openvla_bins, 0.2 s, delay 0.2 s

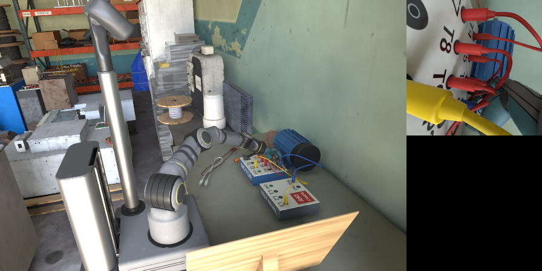R 368 138 1334, 58 79 -20, 72 -37 59, 1, tips 11 29 90, 15 47 92, 6 38 53. Base. Camera 764, -6 -91 -41

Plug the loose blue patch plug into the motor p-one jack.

128 125 126 128 128 128 0 128 128 128 128 128 128 128 128 128 128 128 128
